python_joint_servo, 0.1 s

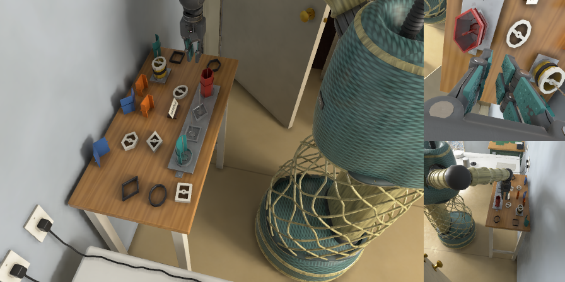R joints 143 48 31 123 -66 -62 -27, 607 -275 1007, -1 1 -100, 98 -21 -1, 17. Torso joints 629. Base. Camera 539 725 1811, 0 -60 -80, -100 -1 1
arm.servo_j([2.500, 0.830, 0.541, 2.141, -1.159, -1.081, -0.474])
arm.gripper.move(0.017)
torso.move(0.629)
base.move(0.000, 0.000, 0.000)

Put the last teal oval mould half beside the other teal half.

arm.servo_j([2.460, 0.870, 0.535, 2.031, -1.167, -1.117, -0.615])
arm.gripper.move(0.046)
torso.move(0.631)
